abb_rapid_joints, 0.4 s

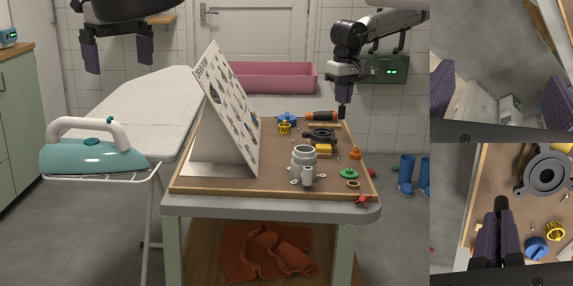R joints 46 49 -87 119 -130 79 -89, 346 -200 153, 0 0 -100, 29 96 0, 5. L joints -6 78 2 121 77 -93 30, 360 466 351, 0 0 -100, 0 -100 0, 94. Torso joints 599. Base. Camera -378 854 523, 72 -59 -38, -64 -77 -1
T_ROB_R: MoveAbsJ [46.4,48.7,-87.4,119.2,-130.4,78.6,-89.1], vmax, fine, tool0;
T_ROB_R: g_MoveTo 4.8;
T_ROB_L: MoveAbsJ [-6.4,77.8,2.3,120.9,77.5,-92.6,29.7], vmax, fine, tool0;
T_ROB_L: g_MoveTo 94.0;
Set_torso [598.7];
Set_base [0.0,0.0,0.0];

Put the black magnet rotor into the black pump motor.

T_ROB_R: MoveAbsJ [46.5,38.7,-87.7,114.9,-131.5,82.3,-84.8], vmax, fine, tool0;
T_ROB_R: g_MoveTo 0.0;
T_ROB_L: MoveAbsJ [-6.3,77.8,2.2,120.9,77.4,-92.6,29.8], vmax, fine, tool0;
